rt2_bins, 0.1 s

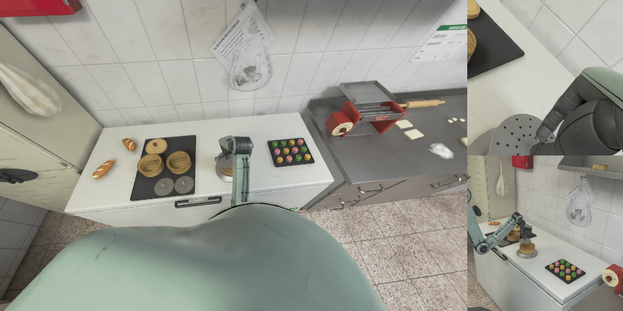R 501 276 152, 1 3 -100, 66 75 3, 0, tips 19 42 149, 21 69 151, 8 54 78, -13 50 70. Base. Head 26 56. Camera 94 31 847, 50 25 -83, 44 -90 0

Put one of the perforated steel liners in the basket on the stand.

0 131 124 121 128 127 127 255 128 128 128 128 128 128 128 128 128 128 128 128 128 128 128 128 128
